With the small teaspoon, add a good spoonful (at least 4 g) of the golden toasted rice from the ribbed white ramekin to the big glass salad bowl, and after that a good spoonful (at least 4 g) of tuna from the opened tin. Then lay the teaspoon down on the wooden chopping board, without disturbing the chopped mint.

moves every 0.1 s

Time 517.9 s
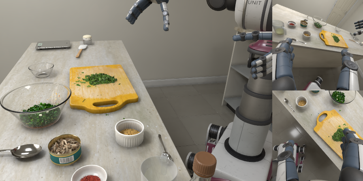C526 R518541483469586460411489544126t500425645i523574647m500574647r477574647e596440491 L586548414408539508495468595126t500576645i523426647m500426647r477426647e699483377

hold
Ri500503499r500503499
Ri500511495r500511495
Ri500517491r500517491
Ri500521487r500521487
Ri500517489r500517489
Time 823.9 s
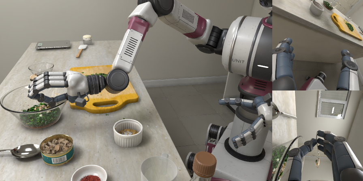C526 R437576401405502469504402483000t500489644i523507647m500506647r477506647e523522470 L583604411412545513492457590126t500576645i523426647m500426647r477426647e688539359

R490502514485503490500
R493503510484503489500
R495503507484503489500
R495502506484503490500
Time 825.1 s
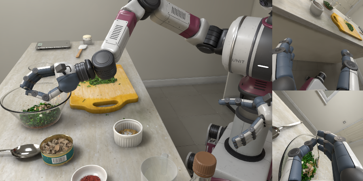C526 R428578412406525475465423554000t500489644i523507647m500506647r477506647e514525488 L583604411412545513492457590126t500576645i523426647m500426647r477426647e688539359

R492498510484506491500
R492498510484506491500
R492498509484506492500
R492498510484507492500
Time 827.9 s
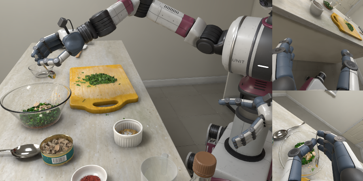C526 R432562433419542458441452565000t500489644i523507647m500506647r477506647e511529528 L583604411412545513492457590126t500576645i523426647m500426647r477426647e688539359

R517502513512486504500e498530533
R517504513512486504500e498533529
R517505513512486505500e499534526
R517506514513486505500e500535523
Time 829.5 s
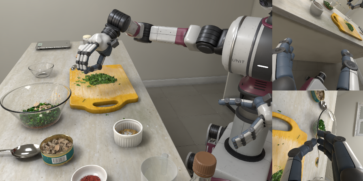C526 R462579455451563439447423464000t500489644i523507647m500506647r477506647e518569560 L583604411412545513492457590126t500576645i523426647m500426647r477426647e688539359

R517525513512486504500
R514528510511488504500
R512529508509490503500
R508529506505494501500
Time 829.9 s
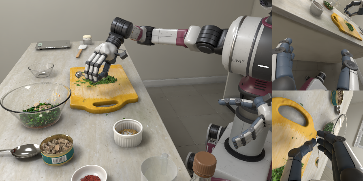C526 R468591460457569441458428445000t500489644i523507647m500506647r477506647e521574564 L583604411412545513492457590126t500576645i523426647m500426647r477426647e688539359

R504528503502497500500
R501527501501499500500
R500524500
R500518500
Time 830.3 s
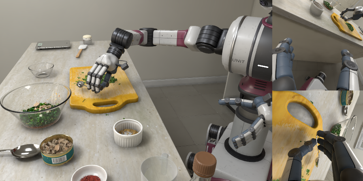C526 R469601460458570442459428443000t500489644i523507647m500506647r477506647e523576566 L583604411412545513491457590126t500576645i523426647m500426647r477426647e688539359

R500513500
R500508500
R500505500
hold
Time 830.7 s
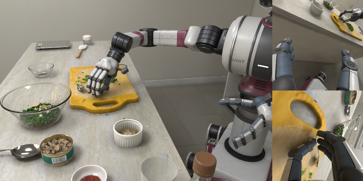C526 R469605460458570442459428444000t500489644i523507647m500506647r477506647e524576566 L583604411412545513492457590126t500576645i523426647m500426647r477426647e688539359

R500501500
hold
hold
R500502500
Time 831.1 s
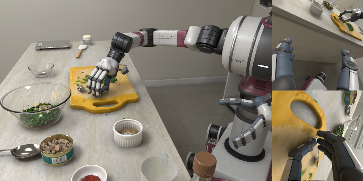C526 R469605460458570442459428444000t500489644i523507647m500506647r477506647e524576566 L583604411412545513492457590126t500576645i523426647m500426647r477426647e688539359

R500503500
hold
hold
hold
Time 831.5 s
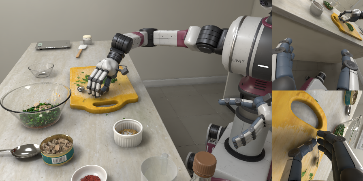C526 R469606460458570442459428444000t500489644i523507647m500506647r477506647e524576566 L583604411412545513492457590126t500576645i523426647m500426647r477426647e688539359

hold
hold
hold
hold
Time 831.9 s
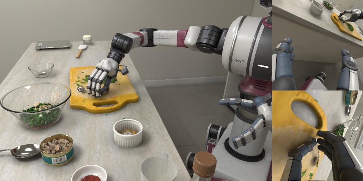C526 R469606460458570442459428444000t500489644i523507647m500506647r477506647e524576566 L583604411412545513491457590126t500576645i523426647m500426647r477426647e688539359

hold
hold
hold
hold
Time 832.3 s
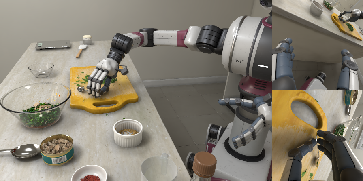C526 R469606460458570442459428444000t500489644i523507647m500506647r477506647e524576566 L583604411412545513491457590126t500576645i523426647m500426647r477426647e688539359

hold
R499500500t500503499i500496499m500499500r500497499
R499499499t500501500i500499500m500499500r500499500
R499499499t500499500i500501500m500501500r500501500
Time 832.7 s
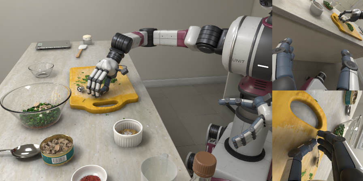C526 R468605460458570442459428444000t500489645i523508647m500506647r477507647e524576566 L583604411412545513492457590126t500576645i523426647m500426647r477426647e688539359

R499498498t500498500i500502500m500502500r500502500
R498498498t500496500i500504500m500504500r500504500
R498497498t500494500i500507500m500507500r500507500
R499497498t500488500i500512500m500514500r500513500
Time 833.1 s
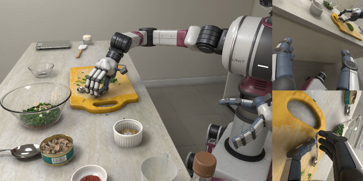C526 R468605459458570442459428444007t500485645i523511647m500510647r477510647e523576566 L583604411412545513491457590126t500576645i523426647m500426647r477426647e688539359

R499497498i500510499
R499498498t500493500
R499499499
R501499501t500496500i500501500
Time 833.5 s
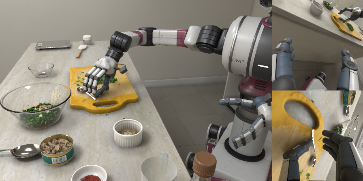C526 R467603458458570442459428443026t500478644i523521646m500521647r477521647e522575565 L583604411412545513491457590126t500576645i523426647m500426647r477426647e688539359

R503499504m500500499
R504500506t500496500
R505499507t500497501
R505493507
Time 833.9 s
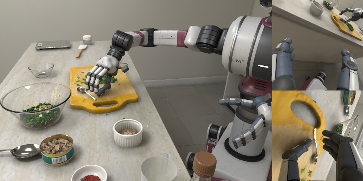C526 R469603461458570442459428444028t500475644i523521646m500521646r477521647e524577567 L583604411412545513492457590126t500576645i523426647m500426647r477426647e688539359

R504486506
R504476505t500502500
R504468506t500503500
R504460506
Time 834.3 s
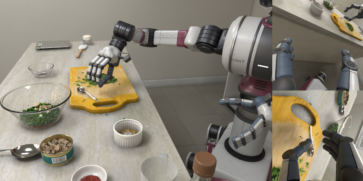C526 R471592464458569441459428444028t500476645i523521646m500521646r477521647e525577567 L583604411412545513492457590126t500576645i523426647m500426647r477426647e688539359

R504454505
R503451504
R503452504
R503460503
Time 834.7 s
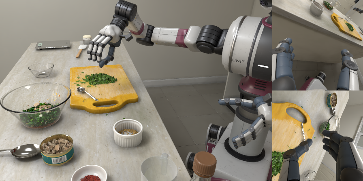C526 R472574465458569441459428444027t500477645i523521646m500521646r477521647e521573564 L583604411412545513492457590126t500576645i523426647m500426647r477426647e688539359

R502471503
R501484502
hold
R500499500
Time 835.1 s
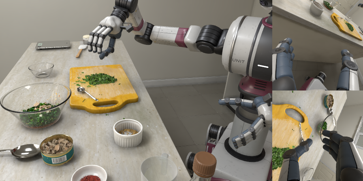C526 R473566466458570442459428444027t500477645i523521646m500521646r477521647e520570562 L583604411412545513491457590126t500576645i523426647m500426647r477426647e688539359

hold
hold
hold
hold
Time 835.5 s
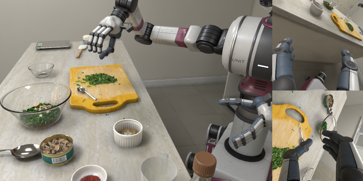C526 R473566466458570442459428444027t500477645i523521646m500521646r477521647e519570562 L583604411412545513491457590126t500576645i523426647m500426647r477426647e688539359

hold
hold
hold
hold
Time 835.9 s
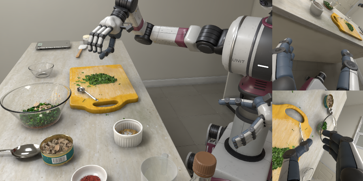C526 R473566466458570442459428444027t500477645i523521646m500521646r477521647e519570562 L583604411412545513492457590126t500576645i523426647m500426647r477426647e688539359

hold
hold
hold
hold
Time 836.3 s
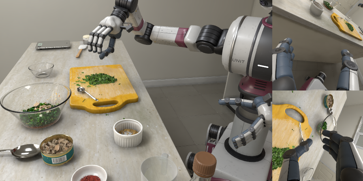C526 R473566466458570442459428444027t500477645i523521646m500521646r477521647e519570562 L583604411412545513491457590126t500576645i523426647m500426647r477426647e688539359

hold
hold
hold
hold
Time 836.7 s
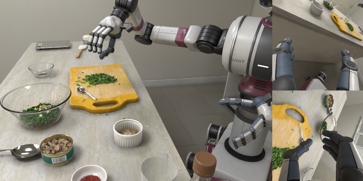C526 R473566466458570442459428444027t500477645i523521646m500521646r477521647e519570562 L583604411412545513491457590126t500576645i523426647m500426647r477426647e688539359

hold
hold
hold
hold
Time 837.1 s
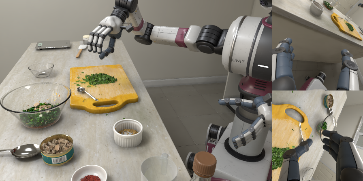C526 R473566466458570442459428444027t500477645i523521646m500521646r477521647e519570562 L583604411412545513491457590126t500576645i523426647m500426647r477426647e688539359

done
